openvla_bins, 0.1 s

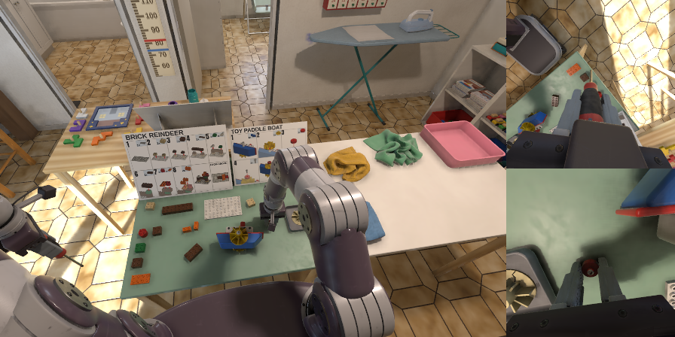R 72 221 966, 0 64 77, -100 7 -6, 26. L -501 193 577, 1 63 78, -77 -50 41, 30. Base. Camera 900, 0 -64 -77

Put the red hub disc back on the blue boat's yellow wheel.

128 116 113 128 128 128 61 128 128 128 128 128 128 56 128 128 128
